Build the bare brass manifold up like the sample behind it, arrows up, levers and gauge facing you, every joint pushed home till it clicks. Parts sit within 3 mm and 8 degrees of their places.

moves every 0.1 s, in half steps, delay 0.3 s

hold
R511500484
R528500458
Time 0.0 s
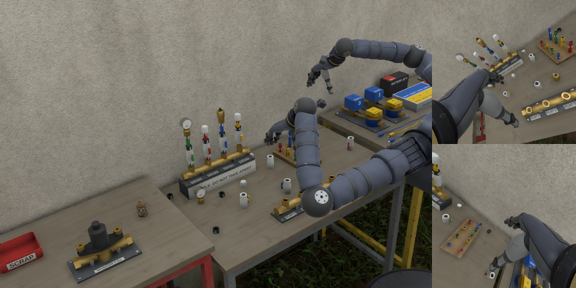C531 R589711705500600500437500578096t515488623i521606624m504606625r487607622l472604602e681682703 L543724613500600500562500422096t515512623i521394624m504394625r487393622l472396602e556720527

R536498448
R532498455
R520500472
hold
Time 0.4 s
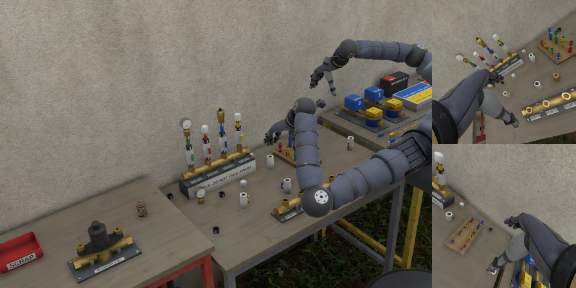C531 R593711698500600500437500578096t515488623i521606624m504606625r487607622l472604602e684681704 L543724613500600500562500422096t515512623i521394624m504394625r487393622l472396602e556721527

R501500498
hold
hold
hold
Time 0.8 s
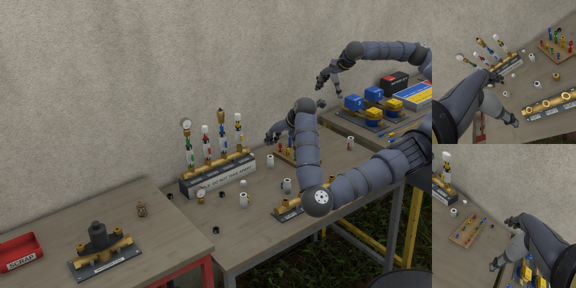C531 R596711694500600500437500578096t515488623i521606624m504606625r487607622l472604602e685681704 L543724613500600500562500422096t515512623i521394624m504394625r487393622l472396602e556720527

hold
R501502498498500501500
R498506493493500502500
R498508487486500506500
R495510480479502509500e508512509
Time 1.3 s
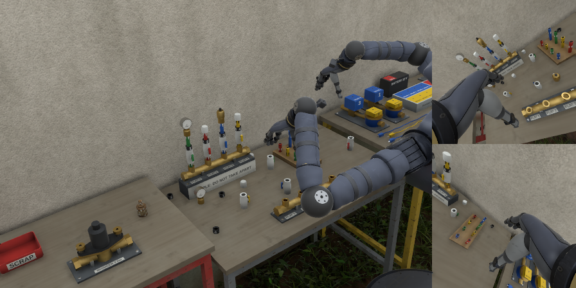C531 R596711694500600500437500578096t515488623i521606624m504606625r487607622l472604602e685681704 L543724613500600500562500422096t515512623i521394624m504394625r487393622l472396602e556720527

R496514472470502510500e512512510
R494516463461504514500e515518513
R494512457454506516500e518524516
R493506452448508516500e520528518
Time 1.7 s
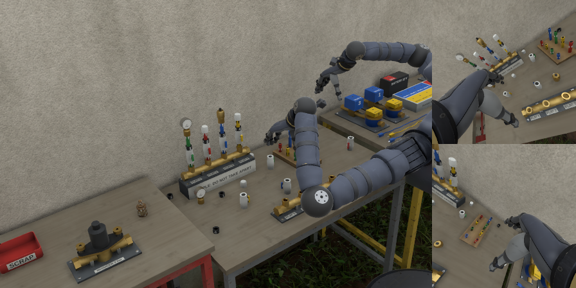C531 R595713690495599488438506578096t515488623i521606624m504606625r487607622l472604602e686683705 L543724613500600500562500422096t515512623i521394624m504394625r487393622l472396602e556720527

R496498447439510518500e524532519
R497488443429512517500e528536520
R499476446420516517500e532538519
R502464451413520515500e534544520
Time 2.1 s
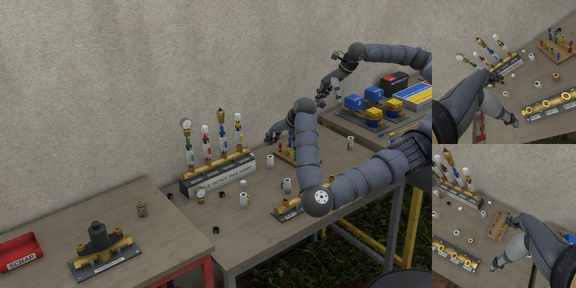C531 R593714677480584449440530574096t515488623i521606624m504606625r487607622l472604602e691689709 L543724613500600500562500422096t515512623i521394624m504394625r487393622l472396602e556720527

R506448458406524511500e538546519
R510434472400526507500e541548518
R513422489393528503500e548550516
R517414513384528498500e550552514 Le499498502
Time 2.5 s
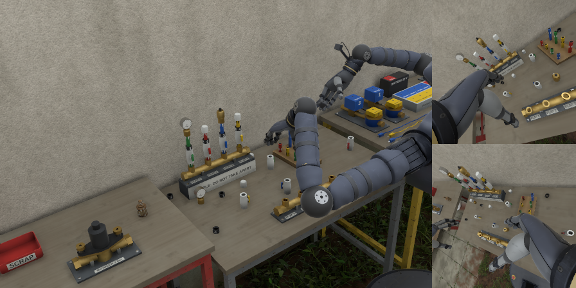C531 R592705665463536414444565551096t515488623i521606624m504606625r487607622l472604602e698698714 L543724613500600500562500422096t515512623i521394624m504394625r487393622l472396602e556720527

R520412539379530495500e553554511
R523416565376528492500e556552508
R529428589370526488500e557550504
R532442613367524485500
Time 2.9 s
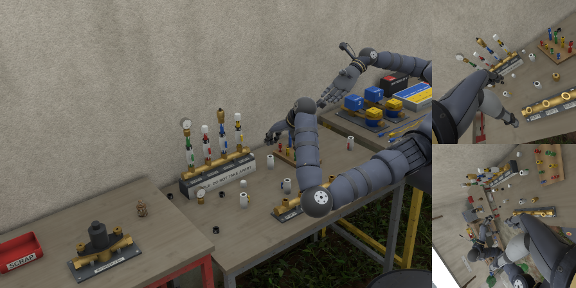C531 R595684667444464425450587496096t515488623i521606624m504606625r487607622l472604602e708708716 L543723613500600500562500422096t515512623i521394624m504394625r487393622l472396602e556720527

R535462624366522483500
R537480627367518485500
R539490619375516487500
R535496604384512490500
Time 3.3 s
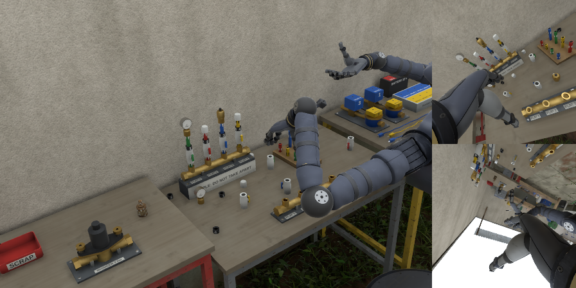C531 R600671689431430484452561438096t515488623i521606624m504606625r487607622l472604602e718716717 L543724613500600500562500422096t515512623i521394624m504394625r487393622l472396602e556721527

R531496582394510493500
R526502561402508493500e518502497
R525508544409504491500e513500498
R521522529415502486500e515498498
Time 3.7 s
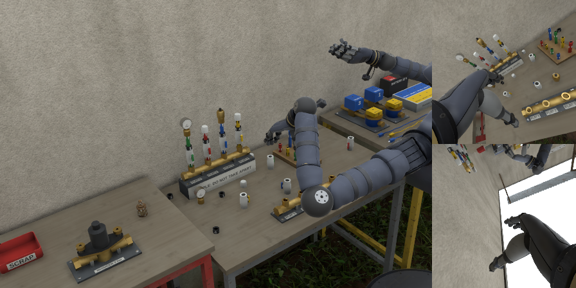C531 R608670717427459554445487417096t515488623i521606624m504606625r487607622l472604602e730721715 L543723613500600500562500422096t515512623i521394624m504394625r487393622l472396602e556720527

R520530516417500485500e515494498
R520540502420498481500e515492498
R524550490423498478500e513494498
R530556482425500472500e513496498
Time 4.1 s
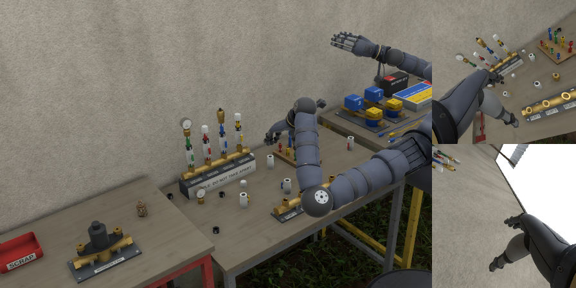C531 R613676725427507568440445441096t515488623i521606624m504606625r487607622l472604602e733720715 L543724613500600500562500422096t515512623i521394624m504394625r487393622l472396602e556720527

R539568480426504467500e518496497
R552576484431508464500e529498494
R564580493438516464500e534498491
R570578501446522464500e532502490
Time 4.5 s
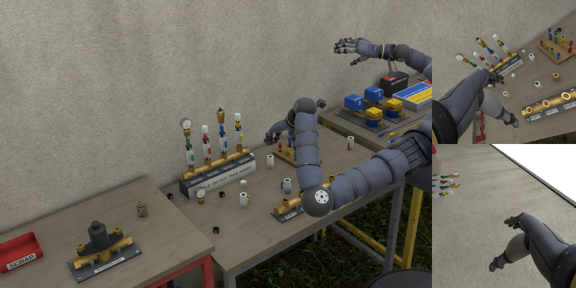C531 R620690721434556550428434478096t515488623i521606624m504606625r487607622l472604602e737719714 L543724613500600500562500422096t515512623i521394624m504394625r487393622l472396602e556720527

R573574506454524464500e530502490
R575566507462526464500e530500490
R576558505468526468500e532500488
R572550502471524471500e526498489
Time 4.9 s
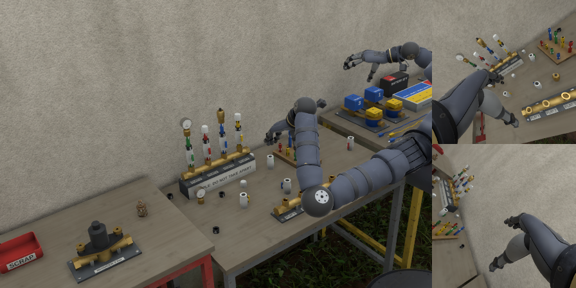C531 R635708720458586528413453513096t515488623i521606624m504606625r487607622l472604602e744720712 L543724613500600500562500422096t515512623i521394624m504394625r487393622l472396602e556720527

R567542498475522472500e521502491
R559536496478520475500e517500492
R551530496481518478500e519498493 L500500500
R545522496486514484500e512500493
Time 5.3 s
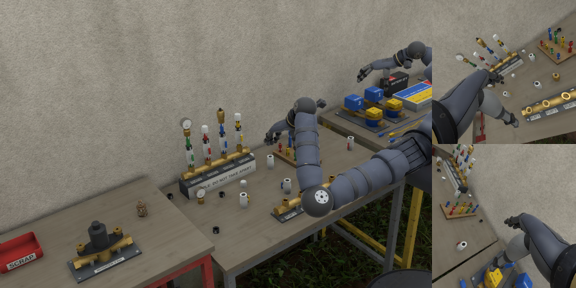C531 R652720719482598513410479538096t515488623i521606624m504606625r487607622l472604602e751720709 L543723613500600500562500422096t515512623i521394624m504394625r487393622l472396602e556720527

R537516496489512487500
R528512496491510489500
R518508497494506492500
R509504498497502495500
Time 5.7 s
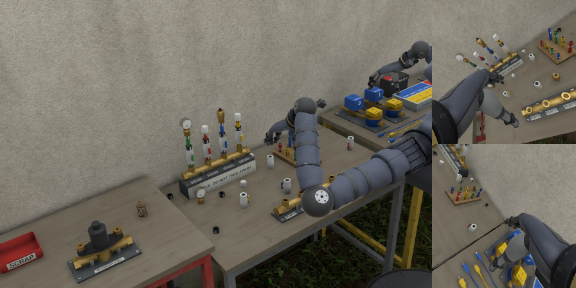C531 R663725718496600503413495550096t515488623i521606624m504606625r487607622l472604602e754720708 L543723613500600500562500422096t515512623i521394624m504394625r487393622l472396602e556720527

hold
R502500501
hold
hold
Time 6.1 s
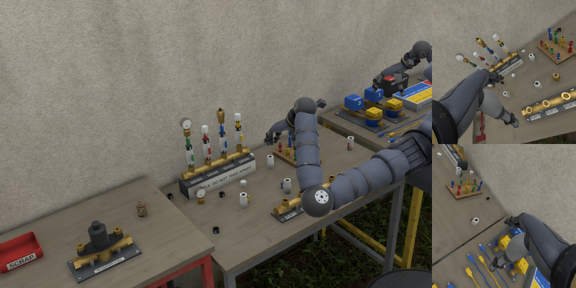C531 R665726718500600500415500552096t515488623i521606624m504606625r487607622l472604602e755719707 L543723613500600500562500422096t515512623i521394624m504394625r487393622l472396602e556720527

B500500502
B500500511
B500500527
R496500499 L499500498 B500500544
B500500557
R497498497 L499500496 B500500566
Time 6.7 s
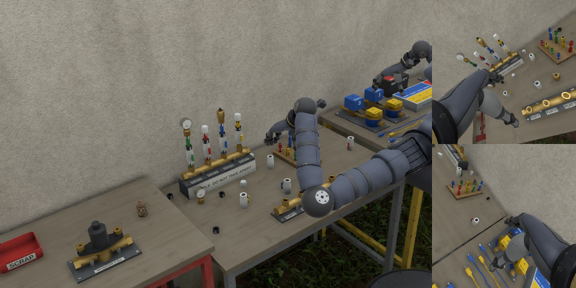C531 R663726717500600500414500550096t515488623i521606624m504606625r487607622l472604602e751719710 L542723610500600500564500423096t515512623i521394624m504394625r487393622l472396602e558720523

B500500569
B500500568
R500500500 B500500561
L500500500 B500500552
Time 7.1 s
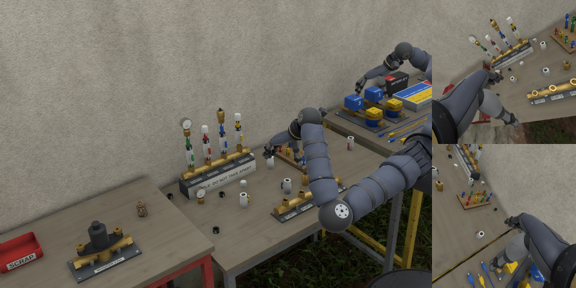C531 R640726711500600500406500534096t515488623i521606624m504606625r487607622l472604602e726719720 L540724584500600500576500435096t515512623i521394624m504394625r487393622l472396602e572720500

B500500538
B500500522
R503500503 L501498502
R505500504 L501498504 B500500500
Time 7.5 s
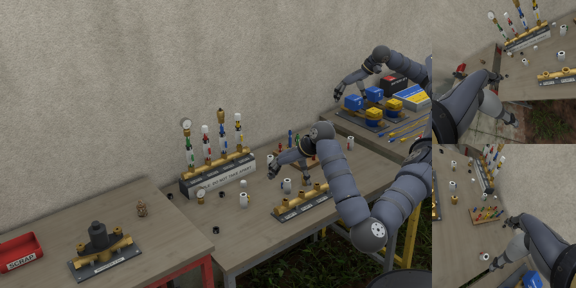C531 R618726702500600500402500518096t515488623i521606624m504606625r487607622l472604602e704719725 L543724559500600500586500450096t515512623i521394624m504394625r487393622l472396602e588720483

B500500501
R500500500 B500500504
B500500506
B500500508
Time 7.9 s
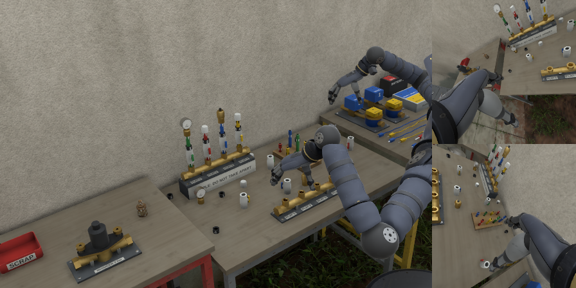C531 R616726700500600500401500515096t515488623i521606624m504606625r487607622l472604602e703719725 L543723556500600500588500452096t515512623i521394624m504394625r487393622l472396602e589720482

B500500509
B500500511
B500500512
B500500513
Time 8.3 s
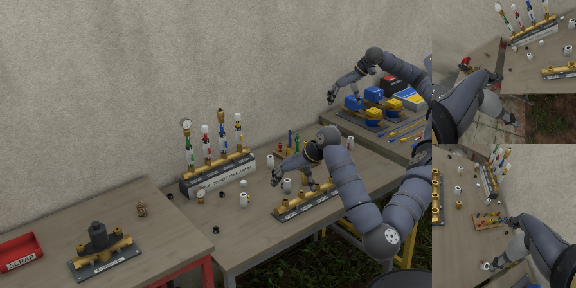C531 R614726699500600500401500513096t515488623i521606624m504606625r487607622l472604602e700719726 L544723554500600500588500453096t515512623i521394624m504394625r487393622l472396602e591720480

B500500513
B500500514
B500500515
B500500517
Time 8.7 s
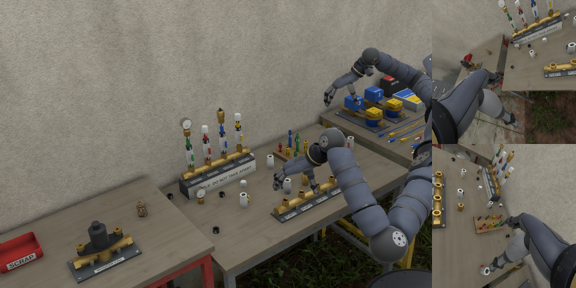C531 R610726697500600500401500510096t515488623i521606624m504606625r487607622l472604602e696719726 L545723549500600500590500456096t515512623i521394624m504394625r487393622l472396602e594720478

B500500517
B500500517
B500500517
B500500518
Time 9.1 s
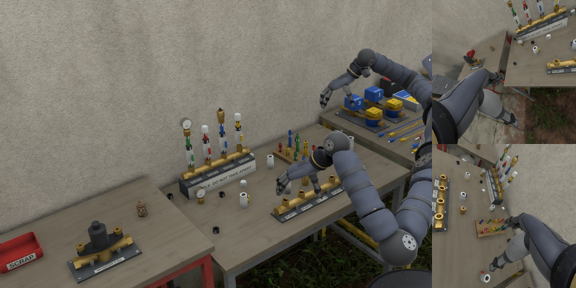C531 R605726693500600500400500505096t515488623i521606624m504606625r487607622l472604602e687719726 L547723542500600500592500461096t515512623i521394624m504394625r487393622l472396602e600720473

B500500518
B500500518
B500500518
B500500518
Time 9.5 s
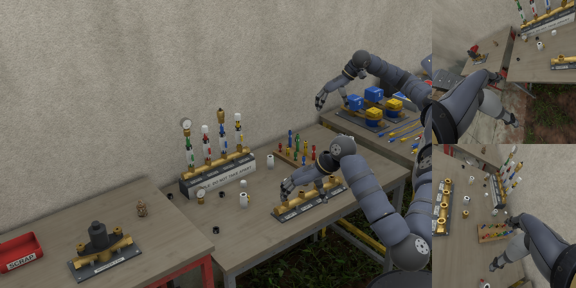C531 R599726689500600500400500500096t515488623i521606624m504606625r487607622l472604602e680719726 L549723535500600500594500466096t515512623i521394624m504394625r487393622l472396602e606720468

B500500517
B500500516
B500500515
B500500514
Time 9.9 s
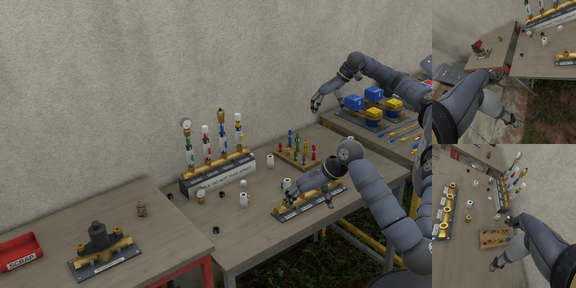C531 R594726684500600500400500494096t515488623i521606624m504606625r487607622l472604602e673719726 L552723528500600500596500471096t515512623i521394624m504394625r487393622l472396602e612720464

B500500514
B500500513
B500500512
B500500510
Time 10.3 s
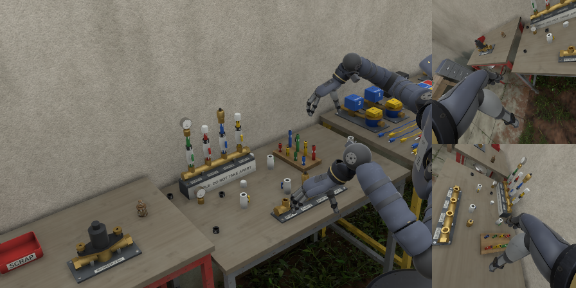C531 R590726680500600500400500490096t515488623i521606624m504606625r487607622l472604602e666719725 L555723522500600500597500475096t515512623i521394624m504394625r487393622l472396602e618720461

B500500508
B500500507
B500500506
B500500505
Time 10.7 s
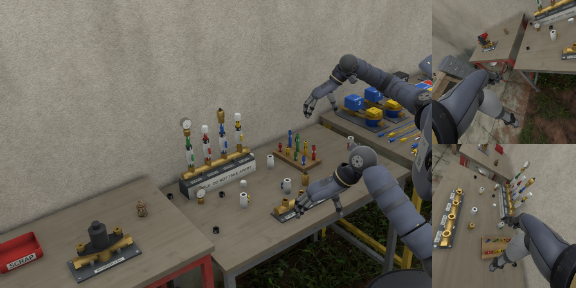C531 R587726677500600500401500487096t515488623i521606624m504606625r487607622l472604602e663719725 L557723518500600500598500478096t515512623i521394624m504394625r487393622l472396602e621720460

hold
hold
hold
hold
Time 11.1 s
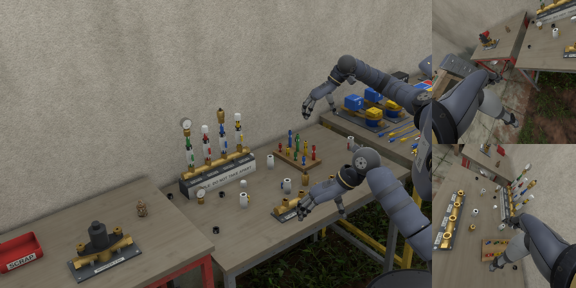C531 R585726675500600500401500485096t515488623i521606624m504606625r487607622l472604602e660719724 L558723516500600500598500480096t515512623i521394624m504394625r487393622l472396602e624720458

hold
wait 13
B498500500
B488500500
B473500500
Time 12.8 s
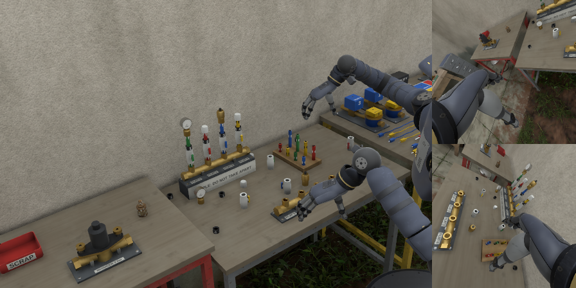C531 R585726675500600500401500485096t515488623i521606624m504606625r487607622l472604602e660719724 L558723516500600500598500480096t515512623i521394624m504394625r487393622l472396602e623720458

B459500500
B449500501
B443500501
B442500501
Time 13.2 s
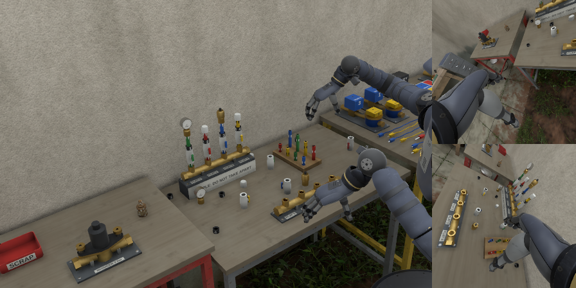C531 R594727673501600500401501485096t515488623i521606624m504606625r487607622l472604602e670719722 L567724514501600500598499480096t515512623i521394624m504394625r487393622l472396602e633720456

B446500501
B455500500
B468500500
B483500500
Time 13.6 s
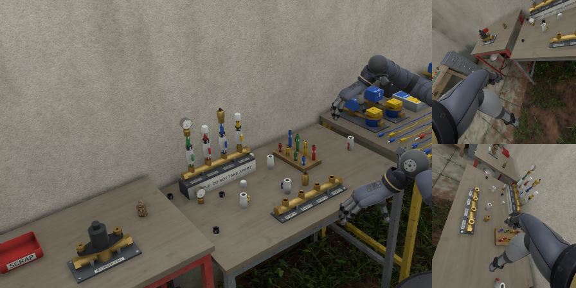C531 R619726668500600500401500485096t515488623i521606624m504606625r487607622l472604602e693719717 L592723508500600500598500480096t515512623i521394624m504394625r487393622l472396602e657720451

B495500504
B501500515
B501500530
R501498496 L503500497 B500500545
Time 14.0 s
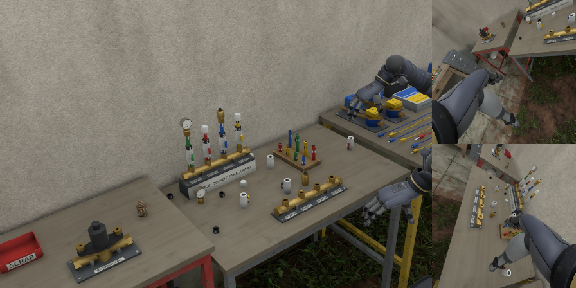C531 R628726666500600500401500485096t515488623i521606624m504606625r487607622l472604602e702719716 L602723506500600500598500481096t515512623i521394624m504394625r487393622l472396602e667720449

L506498493 B500500557
R501498496 B500500566
B500500571
B500500573
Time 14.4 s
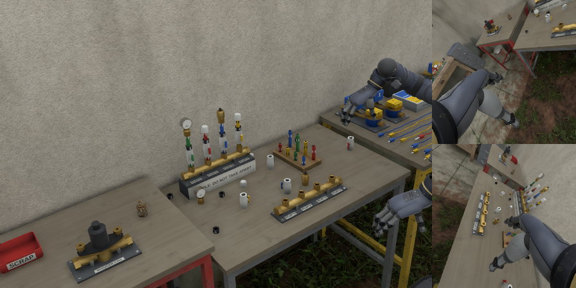C531 R617726653500600500404500473096t515488623i521606624m504606625r487607622l472604602e685719712 L611723491500600500600500493096t515512623i521394624m504394625r487393622l472396602e683720443

R500500500 B500500572
B500500568
B500500560
B500500550
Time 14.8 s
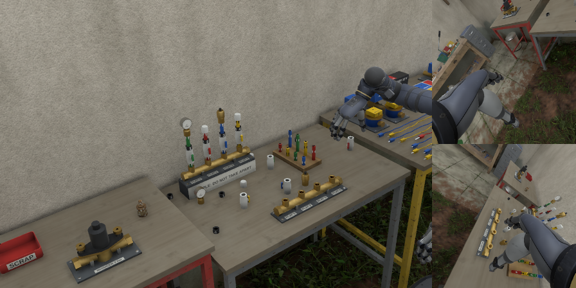C531 R603726627500600500412500453096t515488623i521606624m504606625r487607622l472604602e657719699 L632723469500600500599500514096t515512623i521394624m504394625r487393622l472396602e713720437

L499500502 B500500537
B500500523
R501500502 L499500502 B501500509
R501500504 L497500503 B505500501
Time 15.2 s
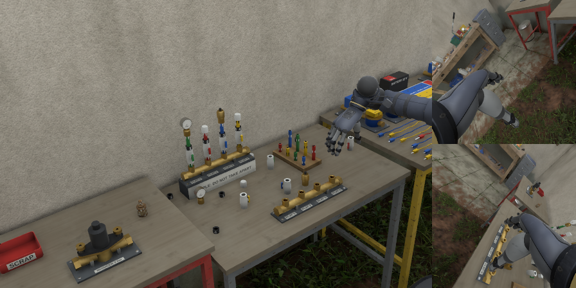C531 R596726607500600500420500440096t515488623i521606624m504606625r487607622l472604602e639719687 L650723455500600500596500529096t515512623i521394624m504394625r487393622l472396602e735720436

B513500499
B523500499
B532500500
B541500500
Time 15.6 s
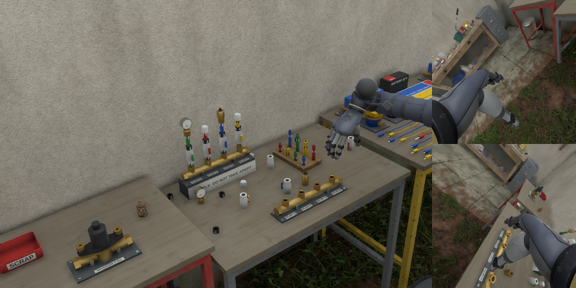C531 R594726605500600500421500438096t515488623i521606624m504606625r487607622l472604602e635719685 L650723454500600500595500531096t515512623i521394624m504394625r487393622l472396602e734720436

B548500500
B554500499
B559500499
R498500499 L498500499 B564500500
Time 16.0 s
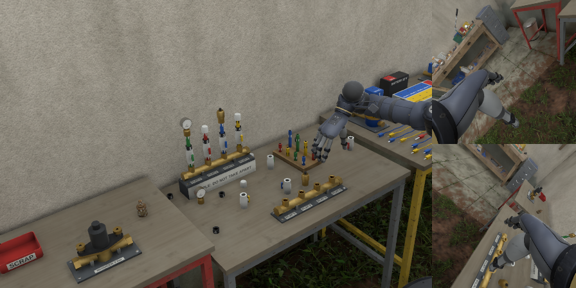C531 R578726600500600500421500438096t515488623i521606624m504606625r487607622l472604602e619719680 L633723448500600500595500531096t515512623i521394624m504394625r487393622l472396602e718720431

B568500500
B570500500
B570500500
B570500500
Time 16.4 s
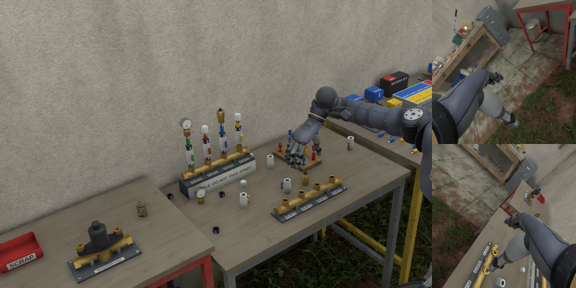C531 R552726592500600500421500438096t515488623i521606624m504606625r487607622l472604602e593719672 L607723440500600500595500531096t515512623i521394624m504394625r487393622l472396602e692720422

B568500499
B565500499
B561500500
B556500500
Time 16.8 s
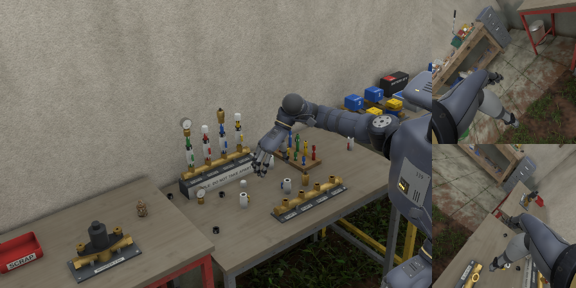C531 R524726583500600500421500439096t515488623i521606624m504606625r487607622l472604602e565719663 L578723431500600500595500531096t515512623i521394624m504394625r487393622l472396602e663720413

B550500500
B543500500
B535500500
B526500500
